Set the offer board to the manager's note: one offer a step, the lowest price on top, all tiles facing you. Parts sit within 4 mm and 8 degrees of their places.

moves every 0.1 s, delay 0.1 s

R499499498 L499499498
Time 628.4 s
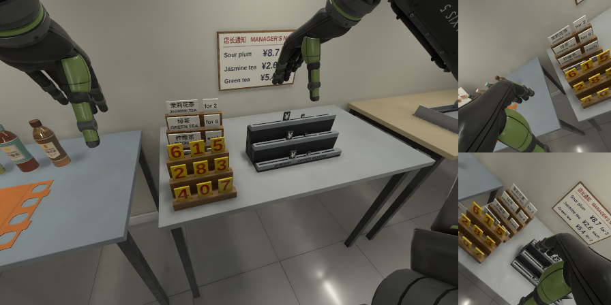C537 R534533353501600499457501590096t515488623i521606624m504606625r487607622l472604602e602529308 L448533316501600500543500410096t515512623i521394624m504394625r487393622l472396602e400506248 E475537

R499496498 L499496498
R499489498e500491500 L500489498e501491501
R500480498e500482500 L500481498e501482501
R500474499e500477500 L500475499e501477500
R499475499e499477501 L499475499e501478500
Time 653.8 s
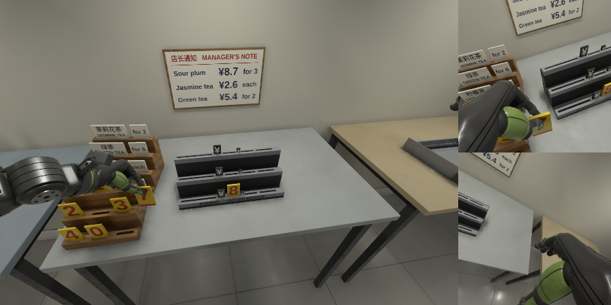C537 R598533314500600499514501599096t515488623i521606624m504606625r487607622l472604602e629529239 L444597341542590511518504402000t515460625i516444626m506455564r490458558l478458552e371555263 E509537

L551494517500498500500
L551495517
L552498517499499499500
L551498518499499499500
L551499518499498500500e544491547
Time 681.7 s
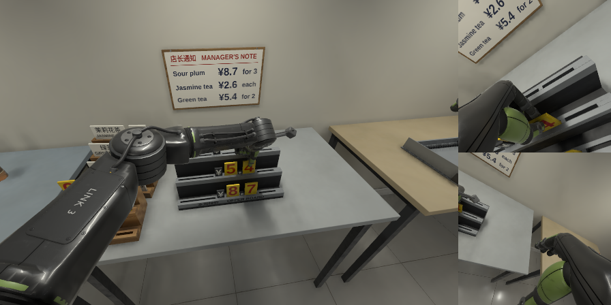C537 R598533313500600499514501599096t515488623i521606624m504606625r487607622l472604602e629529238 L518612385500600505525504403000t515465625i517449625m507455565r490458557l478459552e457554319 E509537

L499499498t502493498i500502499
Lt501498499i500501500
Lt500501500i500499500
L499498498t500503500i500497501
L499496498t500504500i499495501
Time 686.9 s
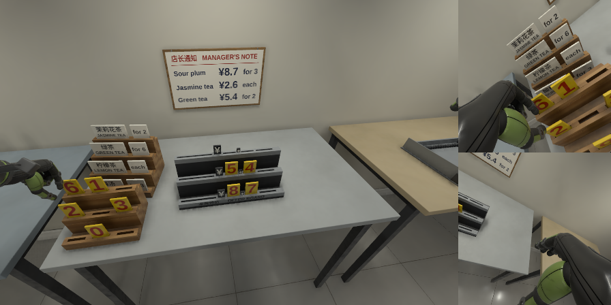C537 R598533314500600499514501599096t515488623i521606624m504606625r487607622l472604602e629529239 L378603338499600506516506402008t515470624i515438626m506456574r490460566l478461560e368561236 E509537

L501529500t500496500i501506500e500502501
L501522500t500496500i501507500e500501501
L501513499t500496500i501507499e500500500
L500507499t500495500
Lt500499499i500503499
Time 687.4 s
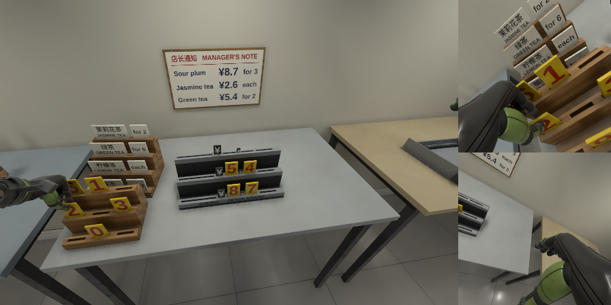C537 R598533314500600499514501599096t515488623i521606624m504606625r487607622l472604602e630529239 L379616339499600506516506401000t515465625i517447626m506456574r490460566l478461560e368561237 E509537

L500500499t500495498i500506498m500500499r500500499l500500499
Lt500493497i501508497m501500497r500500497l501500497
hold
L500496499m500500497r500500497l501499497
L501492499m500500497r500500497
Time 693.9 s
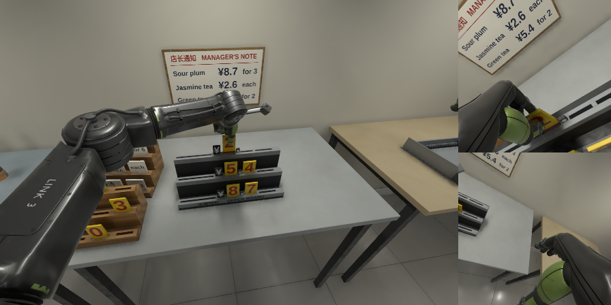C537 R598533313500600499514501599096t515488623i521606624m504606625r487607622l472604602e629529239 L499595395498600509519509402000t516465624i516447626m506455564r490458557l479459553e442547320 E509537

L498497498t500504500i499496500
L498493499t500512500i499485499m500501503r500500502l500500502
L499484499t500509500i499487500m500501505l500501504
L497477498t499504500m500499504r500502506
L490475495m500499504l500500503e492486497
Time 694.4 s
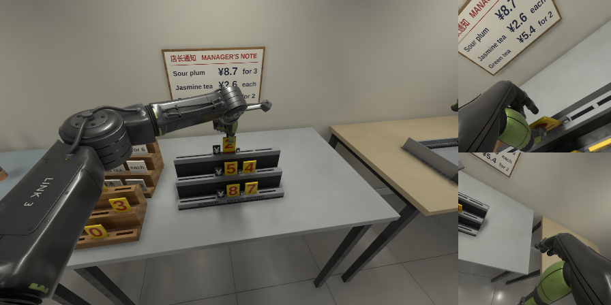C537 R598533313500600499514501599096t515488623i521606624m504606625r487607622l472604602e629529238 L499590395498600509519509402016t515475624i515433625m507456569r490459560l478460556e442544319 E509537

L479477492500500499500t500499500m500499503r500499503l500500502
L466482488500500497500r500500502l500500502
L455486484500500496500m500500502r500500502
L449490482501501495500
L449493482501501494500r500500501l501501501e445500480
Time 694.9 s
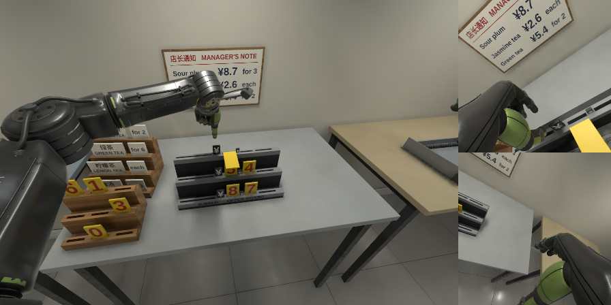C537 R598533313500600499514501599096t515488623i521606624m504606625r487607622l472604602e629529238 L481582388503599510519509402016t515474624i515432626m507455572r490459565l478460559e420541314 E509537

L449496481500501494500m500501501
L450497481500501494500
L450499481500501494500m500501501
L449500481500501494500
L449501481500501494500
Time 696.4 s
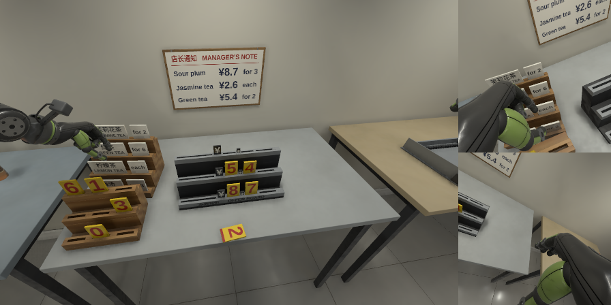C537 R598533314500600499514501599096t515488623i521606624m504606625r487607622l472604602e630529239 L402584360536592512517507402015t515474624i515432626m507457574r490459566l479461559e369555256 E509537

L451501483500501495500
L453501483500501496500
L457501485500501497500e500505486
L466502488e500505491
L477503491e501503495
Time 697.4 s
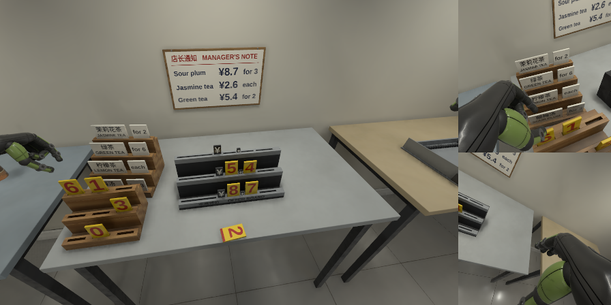C537 R598533314500600499514501599096t515488623i521606624m504606625r487607622l472604602e630529239 L375586350542590512516506401015t515474624i515432626m507457574r490459566l479461559e368557246 E509537

L501522499
L501530499500499500500t500496500i500506500
L502531499t500496500i501506500
L501527499i501506500
L501519499t500497500i501506500
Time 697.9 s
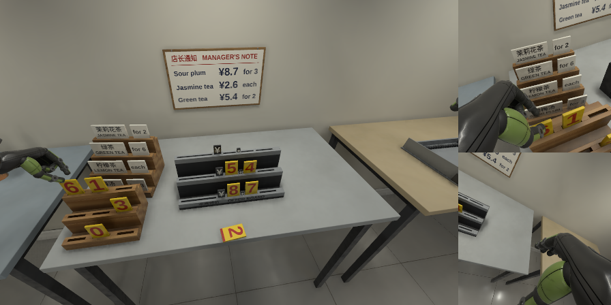C537 R598533314500600499514501599096t515488623i521606624m504606625r487607622l472604602e630529239 L376600351542590512517506402004t515468624i516441626m507457574r490459566l479461559e368557246 E509537

L501511499t500496500i501506500
L501505499t500496500i501506499
L501501499t499496500i500505499
Lt500499499i500503499
Lt501495498i501506498m500500499r500500499l500500499
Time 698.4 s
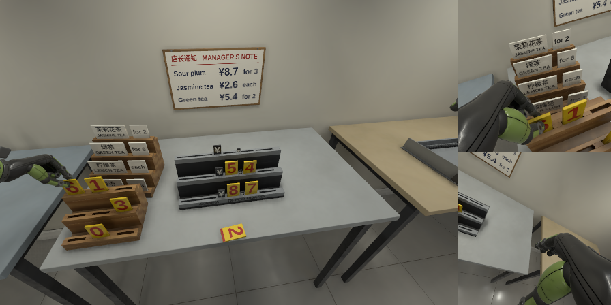C537 R598533314500600499514501599096t515488623i521606624m504606625r487607622l472604602e630529239 L376604351542590513517506402000t515465625i516447626m507457574r490459566l479461559e368557246 E509537

Lt501493497i501508497m500500497r500500497l500500497
L500495499i501507498l501500497
L500490499t500493498i501506498m500500497r500500497
L501486499m500500497r500500497l501499498
L501484499m500500497l500500498
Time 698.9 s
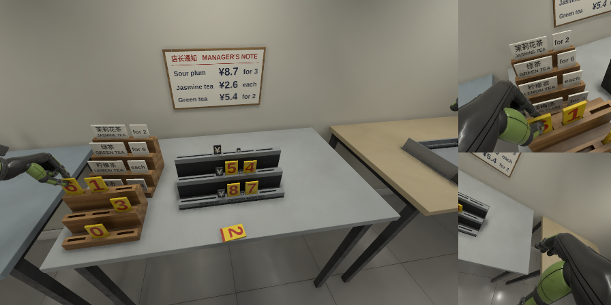C537 R598533314500600499514501599096t515488623i521606624m504606625r487607622l472604602e630529239 L376601351542590512517506402000t515465624i517448625m507456569r491460562l479461556e368557245 E509537

L501485499m500500497r500500497l500500498
L500487499
Lm500500497r499499498l500499498
hold
L501499499
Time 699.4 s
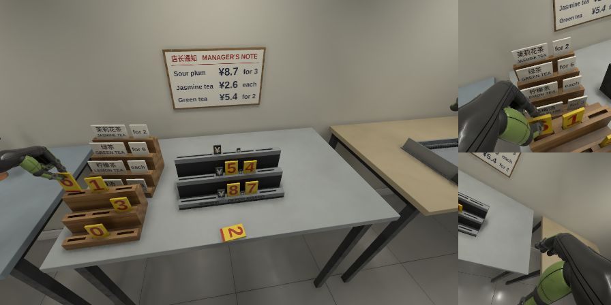C537 R598533314500600499514501599096t515488623i521606624m504606625r487607622l472604602e630529239 L376596351542590512517506402000t515465624i517448625m507456565r490459558l479460553e368557245 E509537

Lt502493499m500499499r500499499l500499499
L502497498
L504492494
L508487488
L518486480
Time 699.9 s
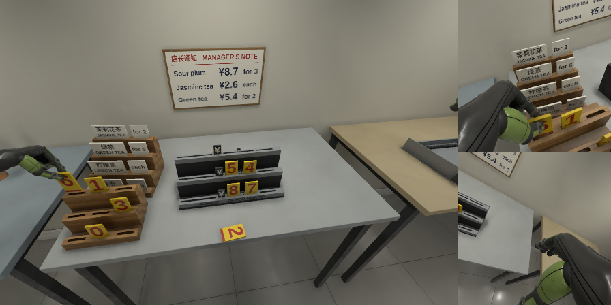C537 R598533314500600499514501599096t515488623i521606624m504606625r487607622l472604602e630529239 L377594349542590512517506402000t515464624i517448626m507455564r490458557l478459552e368557243 E509537

L530486475e501507475
L541488475
L548489481
L552492487500499500500
L553492493
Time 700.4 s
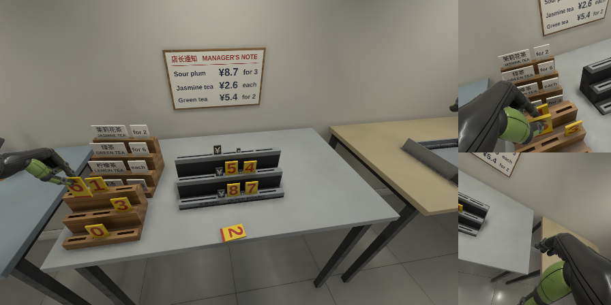C537 R598533314500600499514501599096t515488623i521606624m504606625r487607622l472604602e630529239 L399589339542590513518506402000t515464624i517448626m507455564r490458557l478459552e368559234 E509537

L553494498500499500500
L553494502500498499500
L552495505499498499500
L553495508499498499500
L552495511500498499500
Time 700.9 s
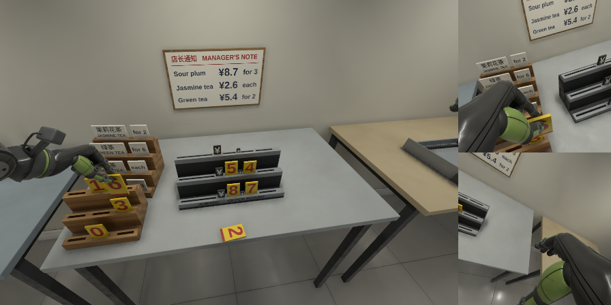C537 R598533314500600499514501599096t515488623i521606624m504606625r487607622l472604602e630529239 L427586341542590514520505402000t515464624i517448626m507455564r490458557l478459552e368556247 E509537

L551495513500498499500
L551495515500498499500
L550496517500498500500
L549496519501498500500e523492555
L548496520501498499500e526490551
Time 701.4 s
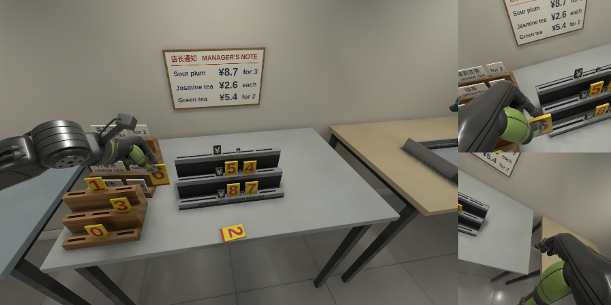C537 R598533314500600499514501599096t515488623i521606624m504606625r487607622l472604602e629529239 L454585350542590515524505403000t515464624i517448626m507455564r490458557l478459552e376553276 E509537

L547496521500498499500
L546497523
L545496525500498500500
L545497526
L544498527e542494535
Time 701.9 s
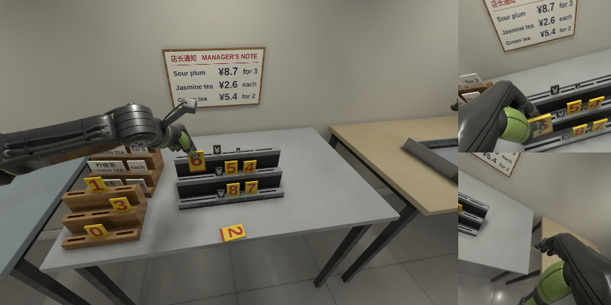C537 R598533314500600499514501599096t515488623i521606624m504606625r487607622l472604602e629529239 L479583363542590516527504404000t515464624i517448626m507455564r490458557l478459552e395549300 E509537

L543498529501499499500
L542497531
L541498532
L538498534500499500500
L536499536e548498517
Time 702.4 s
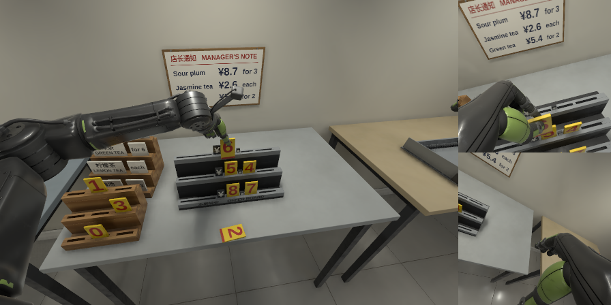C537 R598533313500600499515501599096t515488623i521606624m504606625r487607622l472604602e629529238 L501583381542589516528504404000t515464624i517448626m507455564r490458557l478459552e419548315 E509537

L533501536e547499513
L529501535
L519504529
L510505520
L503503510
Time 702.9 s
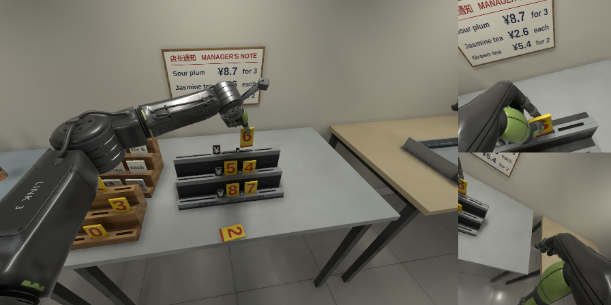C537 R598533313500600499515501599096t515488623i521606624m504606625r487607622l472604602e628529238 L515585397541590516528504404000t515464624i517448626m507455564r490458557l478459552e439549319 E509537

hold
hold
L498499499
L498501499
L498507498500503500500
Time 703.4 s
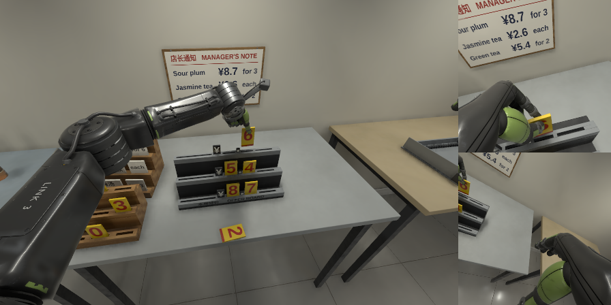C537 R598533313500600499514501599096t515488623i521606624m504606625r487607622l472604602e629529238 L515585398542589517528505404000t515464624i517448626m507455564r490458557l478459552e440549320 E509537

L498512498499505500500
L498510499
L498506499499501500500
L498504498
L499506498
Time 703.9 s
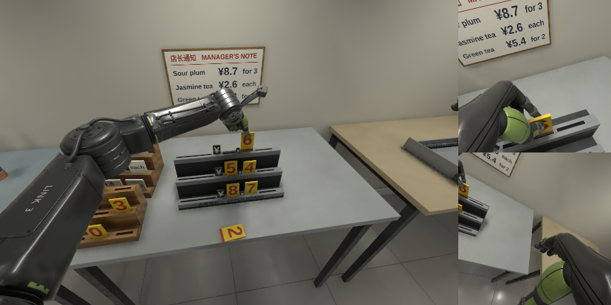C537 R598533313500600499514501599096t515488623i521606624m504606625r487607622l472604602e629529238 L515590398542590513524503403000t515464624i517448626m507455564r490458557l478459552e439552320 E509537

L499508499
L499510499
L498509499
L498507499
L498504499
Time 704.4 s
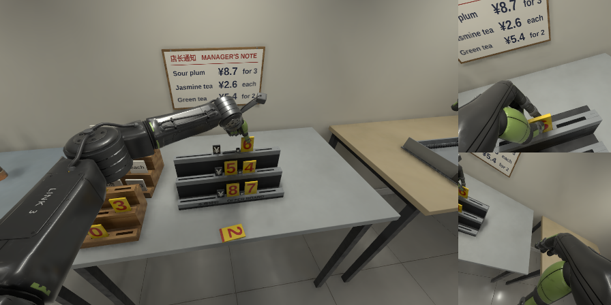C537 R598533313500600499515501599096t515488623i521606624m504606625r487607622l472604602e629529238 L515595398542590513524503403000t515464624i517448626m507455564r490458557l478459552e439555320 E509537

hold
Lt501493497i501505498r500499500
hold
Lt501495498i501504498
L499499498t500499500i500502500r500501500
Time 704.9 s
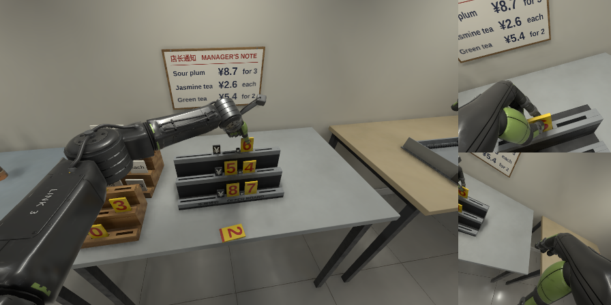C537 R598533313500600499514501599096t515488623i521606624m504606625r487607622l472604602e629529238 L515596398542590513524503403000t515464624i517447625m507455564r490457557l478459552e438555320 E509537

Lt500502501i500499500
Lt500504501i499498500
L499498498t500505500i499496499
L499496498t500512500i498481500m500501504r500501504l500501503e503495501
L499493499t500509500i498481500m500500506
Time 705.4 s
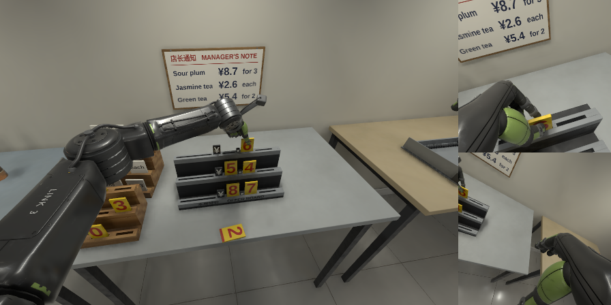C537 R598533313500600499514501599096t515488623i521606624m504606625r487607622l472604602e629529238 L515596397542590513524503403008t515471624i516441626m507456565r490459558l478459553e438555320 E509537

L499484499t500503500i499490499
L497477498m499499504r500500502l501502503
L490470493i500502500r500500502l501502503
L482471486500500501500m500500502r500500502l501501503
L470473480500501503500m500500502r500500502
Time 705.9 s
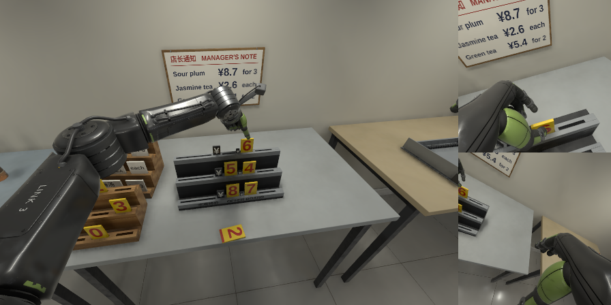C537 R598534313500600499515501599096t515488623i521606624m504606625r487607622l472604602e629529238 L511585395541590513524504403016t515474624i515431626m506455571r490460563l479462558e434550319 E509537

L462477476499501504500r500500502e465485491
L457482474499501505500r500500502l500499501e462486488
L456487472499502507500m500501501e461489485
L456489472498502507500
L455491473498502507500m500501501
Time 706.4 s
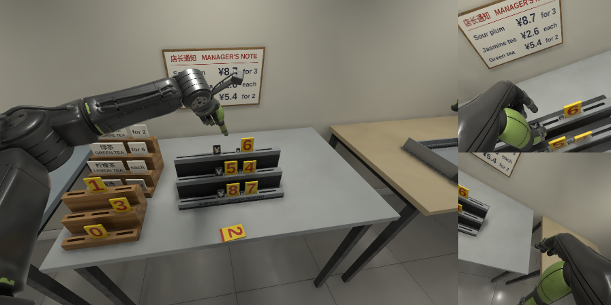C537 R598533313500600499514501599096t515488623i521606624m504606625r487607622l472604602e629529238 L490575381533594511521505402015t515474624i515432626m506456573r490460566l479461559e413543312 E509537

L455493473499502508500m500500501
L455494472499502508500
L455494472498502507500
L455494472498502507500e468497474
L456493472499502508500e469497472
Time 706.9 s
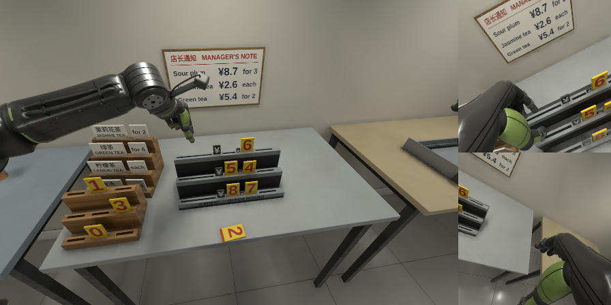C537 R598533313500600499514501599096t515488623i521606624m504606625r487607622l472604602e629529238 L466572367520598509517505402015t515474624i515432626m506457574r490460566l479461559e395541299 E509537

L457492471499502508500e472499472
L458492471499502507500
L457492471499502507500
L458492470499502508500
L459490470499501508500
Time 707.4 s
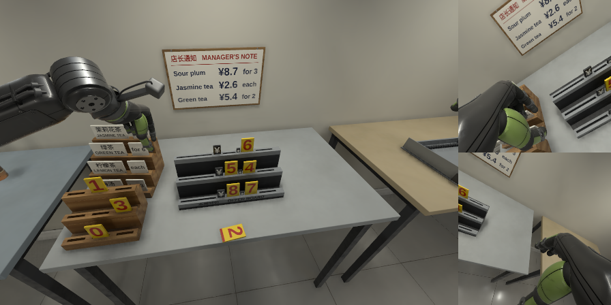C537 R598533314500600499514501599096t515488623i521606624m504606625r487607622l472604602e629529239 L443569351507599507513506401015t515474624i515432626m506457574r490460566l479461559e381543282 E509537

L460490471499501507500
L464491473499501505500
L472494478
L480497484
L490499491
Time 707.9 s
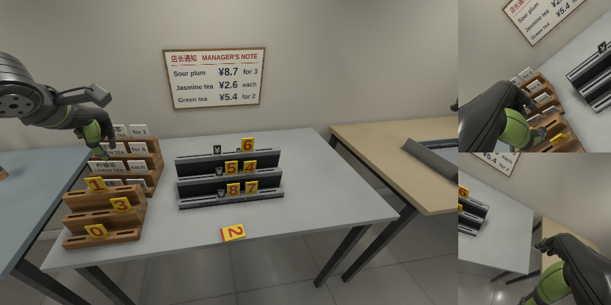C537 R598533314500600499514501599096t515488623i521606624m504606625r487607622l472604602e629529239 L426565339500600506511506401015t515474624i515432626m506457574r490460566l479461559e373548268 E509537

hold
hold
hold
B501500499
B508503490
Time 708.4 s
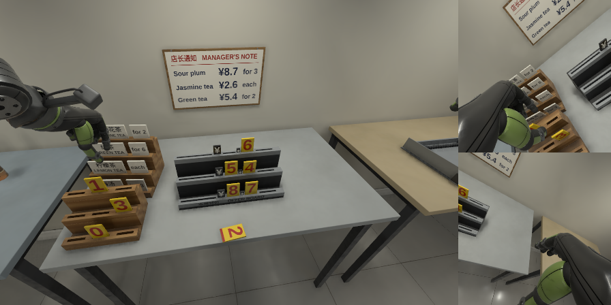C537 R598533314500600499514501599096t515488623i521606624m504606625r487607622l472604602e629529239 L426565338500600506511506401015t515474624i515432626m506457574r490460566l479461559e372548267 E509537

B521509473
L499500503 B534513458
B539515453
B535513459
B523509473
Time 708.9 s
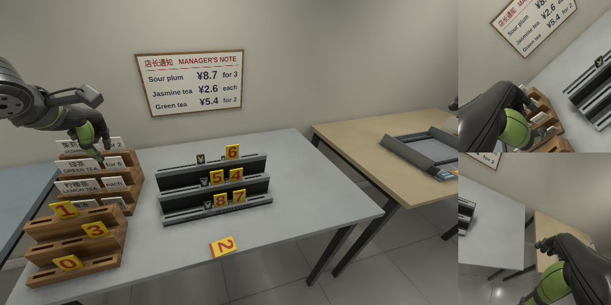C538 R598533314500600498515502599096t515488623i521606624m504606625r487607622l472604602e630529238 L426566339500600505511505401015t515474624i515432626m506457574r490460566l479461559e373548266 E509537

hold
hold
hold
hold
hold
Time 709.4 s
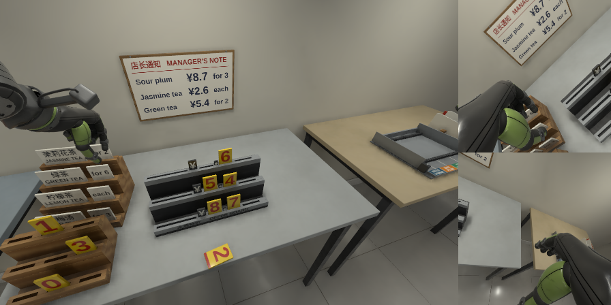C537 R598532313500600500514500599096t515488623i521606624m504606625r487607622l472604602e629529241 L425564338500600507511507401015t515474624i515432626m506457574r490460566l479461559e372549269 E509537

L499504509
hold
hold
hold
hold
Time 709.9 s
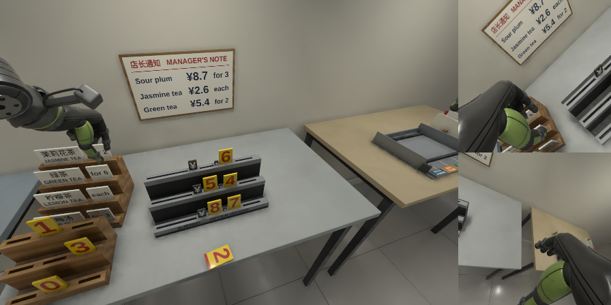C537 R598533314500600499514501599096t515488623i521606624m504606625r487607622l472604602e629529238 L426565338500600506511506401015t515474624i515432626m506457574r490460566l479461559e372548266 E509537

R500499498
R500500501 L499497502
L498493504
L496486503
L494479502499500500500e502489502
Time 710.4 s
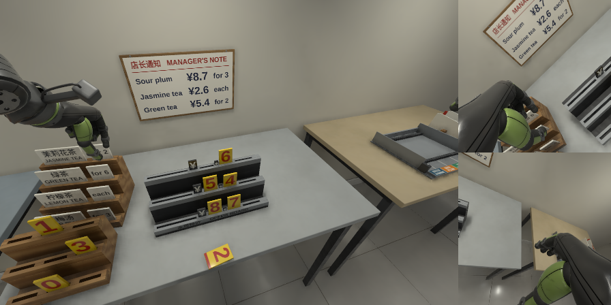C537 R598533314500600499514501599096t515488623i521606624m504606625r487607622l472604602e629529239 L425562339500600506511506401015t515474624i515432626m506457574r490460566l479461559e373547268 E509537

L493473502e503484502
L492468501e504482502
L491467500e504483502
L490467499e504483500
L490469498e503484498
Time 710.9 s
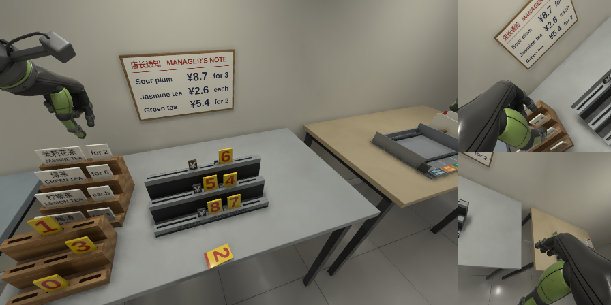C537 R598533314500600499514501599096t515488623i521606624m504606625r487607622l472604602e629529239 L420547340500600505511505401015t515474624i515432626m506457574r490460566l479461559e374539268 E509537

L490472496501499500500e503485497
L492477495e502488497
L495485495e501493497
L498492497
hold
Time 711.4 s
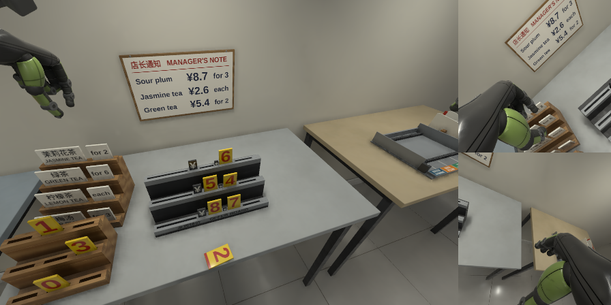C537 R598533314500600499515501599096t515488623i521606624m504606625r487607622l472604602e629529239 L417537339500600506512506401015t515474624i515432626m506457574r490460566l479461559e375533267 E509537

hold
hold
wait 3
L499499498
hold
hold
